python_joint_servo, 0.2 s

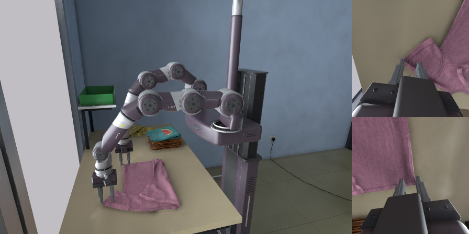R joints -5 52 41 62 -1 25 -84, 489 -152 32, 0 -1 -100, 100 -1 0, 30. L joints -6 85 -8 64 0 38 -84, 578 138 30, 0 0 -100, -100 0 0, 34. Torso joints 808. Base. Camera 498 962 639, -25 -92 -30, -96 26 0
right.servo_j([-0.089, 0.908, 0.710, 1.084, -0.014, 0.438, -1.464])
right.gripper.move(0.030)
left.servo_j([-0.099, 1.490, -0.138, 1.113, -0.005, 0.669, -1.466])
left.gripper.move(0.034)
torso.move(0.808)
base.move(0.000, 0.000, 0.000)

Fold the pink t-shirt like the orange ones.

right.servo_j([-0.088, 0.913, 0.710, 1.082, -0.014, 0.436, -1.464])
left.servo_j([-0.098, 1.494, -0.137, 1.110, -0.005, 0.668, -1.466])
